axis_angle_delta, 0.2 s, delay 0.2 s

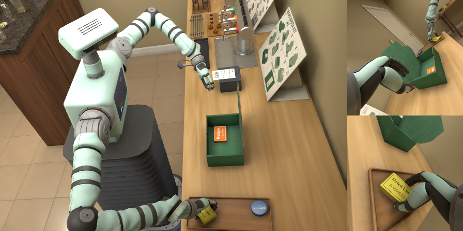R 387 -375 24, 4 1 -100, 83 56 4, 55, tips 13 11 104, 18 78 105, 3 79 105. L 439 162 171, 21 -38 -90, -40 81 -43, 28, tips 13 -20 104, 18 -60 105, 3 -60 105. Base. Camera 490 -917 1116, -15 69 -71, 98 4 -18

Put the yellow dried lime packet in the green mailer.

right position: 0.0 0.1 4.7; rotation: 0.40 -0.92 -0.05 0.2; gripper: 3.7; thumb: 0.1 1.5 -0.2; index: -0.1 -1.1 0.1; middle: 0.0 -0.6 0.0
left position: -0.1 0.0 0.0; gripper: 2.8; thumb: 0.0 0.0 0.0; index: 0.0 0.0 0.0; middle: 0.0 -0.1 0.0
base: 0.0 0.0 0.0
